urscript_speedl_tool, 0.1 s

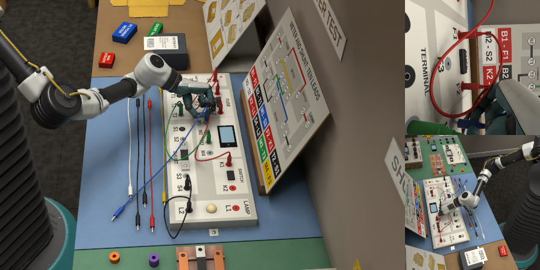R 51 1070 1186, 44 73 -53, 82 -7 57, 0, tips 16 37 106, 18 58 109, 6 45 63, -10 43 55, -22 42 51. Base. Camera 1131, 2 69 72, 100 -3 0

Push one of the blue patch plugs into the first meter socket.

speedl(in_tool([0.007, -0.006, 0.007, -0.12, -0.13, 0.11]), a=5)
rq_move(255)
set_thumb([0.021, 0.060, -0.060])
set_index([0.022, -0.058, -0.059])
set_middle([0.000, 0.000, 0.000])
set_ring([0.001, -0.002, 0.014])
set_little([0.000, 0.000, 0.000])
set_base([0.000, 0.000, 0.00])
